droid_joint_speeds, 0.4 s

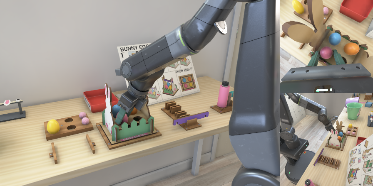R joints -26 21 102 9 32 -18, 508 165 863, 35 27 -90, 59 -80 0, 48. Torso joints 309. Base. Camera -161 417 1269, 83 -39 -40, -43 -90 1

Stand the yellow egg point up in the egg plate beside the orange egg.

[-0.18, -0.35, 0.09, -0.25, 0.23, 0.47, 0.57, 0.000, 0.000, 0.000, 0.000]
